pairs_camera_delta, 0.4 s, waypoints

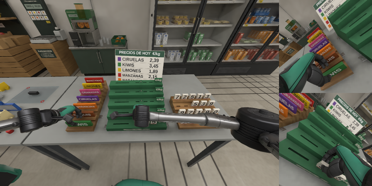R -13 145 536, -2 72 69, -2 -70 72, 7, tips 15 35 123, 23 57 125, 6 57 124, -10 43 55, -22 42 51. L -343 148 526, 1 70 72, 3 72 -70, 27, tips 15 -26 125, 24 -68 125, 6 -68 125, -10 -40 66, -22 -40 60. Base. Head 6 38. Camera 543, -1 -74 -67

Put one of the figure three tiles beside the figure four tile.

R: position x=+0 y=+4 z=+4 rotation rx=+0.1 ry=+0.0 rz=+0.0 grip=-7 thumb thumb_x=+1 thumb_y=+12 thumb_z=-4 index index_x=-1 index_y=-8 index_z=-3 middle middle_x=+0 middle_y=-5 middle_z=-2 ring ring_x=+0 ring_y=-1 ring_z=+1 little little_x=+1 little_y=-2 little_z=+2 | L: position x=+0 y=+0 z=+0 grip=-1 thumb thumb_x=+0 thumb_y=+1 thumb_z=+0 index index_x=+0 index_y=+0 index_z=+0 middle middle_x=+0 middle_y=+0 middle_z=+0 ring ring_x=+0 ring_y=+0 ring_z=-1 little little_x=+1 little_y=+1 little_z=+0 | base forward=+0 left=-1 turn_left=+0.0 | head pan=-0.3 tilt=+0.1
